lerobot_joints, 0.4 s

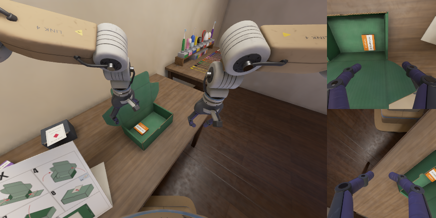R joints 114 19 -97 106 -84 14 86, 390 -153 192, 10 0 -99, 0 100 0, 31, tips 0 -24 146, 0 23 147. L joints 125 6 -120 91 -72 23 130, 445 167 194, 15 16 -98, -77 64 -1, 88, tips 0 53 146, 0 -52 147. Torso joints 465. Base. Head 0 44. Camera 108 0 558, 72 0 -70, 0 -100 0
{"right_j1.pos": 114.0, "right_j2.pos": 18.6, "right_j3.pos": -97.3, "right_j4.pos": 105.5, "right_j5.pos": -83.8, "right_j6.pos": 14.1, "right_j7.pos": 86.5, "right_grip.pos": 24, "right_thumb_x.pos": 0.0, "right_thumb_y.pos": -24.2, "right_thumb_z.pos": 145.7, "right_index_x.pos": 0.0, "right_index_y.pos": 23.2, "right_index_z.pos": 146.6, "left_j1.pos": 124.8, "left_j2.pos": 5.6, "left_j3.pos": -120.4, "left_j4.pos": 90.8, "left_j5.pos": -71.5, "left_j6.pos": 22.6, "left_j7.pos": 130.2, "left_grip.pos": 70, "left_thumb_x.pos": 0.0, "left_thumb_y.pos": 52.5, "left_thumb_z.pos": 146.4, "left_index_x.pos": 0.0, "left_index_y.pos": -51.8, "left_index_z.pos": 146.6, "t1.pos": 465.1, "forward.pos": 0.0, "left.pos": 0.0, "turn_left.pos": 0.0, "pan.pos": 0.1, "tilt.pos": 44.0}

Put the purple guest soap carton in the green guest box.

{"right_j1.pos": 113.8, "right_j2.pos": 18.5, "right_j3.pos": -97.5, "right_j4.pos": 105.4, "right_j5.pos": -83.7, "right_j6.pos": 13.9, "right_j7.pos": 86.5, "right_grip.pos": 25, "right_thumb_x.pos": 0.0, "right_thumb_y.pos": -24.1, "right_thumb_z.pos": 145.6, "right_index_x.pos": 0.0, "right_index_y.pos": 23.5, "right_index_z.pos": 146.7, "left_j1.pos": 139.3, "left_j2.pos": 21.2, "left_j3.pos": -123.5, "left_j4.pos": 109.5, "left_j5.pos": -70.9, "left_j6.pos": 28.9, "left_j7.pos": 131.3, "left_grip.pos": 70, "left_thumb_x.pos": 0.0, "left_thumb_y.pos": 52.7, "left_thumb_z.pos": 145.7, "left_index_x.pos": 0.0, "left_index_y.pos": -52.8, "left_index_z.pos": 146.9, "t1.pos": 466.3, "forward.pos": 0.0, "left.pos": 0.1, "turn_left.pos": 0.0, "pan.pos": 0.1, "tilt.pos": 44.0}
